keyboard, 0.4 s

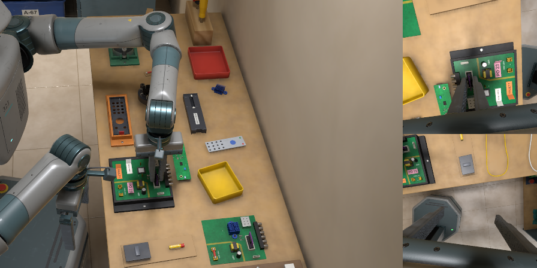R -188 1256 832, 0 100 0, -11 0 -99, 128. L 0 1374 1083, 0 100 0, -98 0 -18, 14. Camera 2207, 7 73 67, 100 -10 0

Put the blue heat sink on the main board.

L> a1 r9 z3
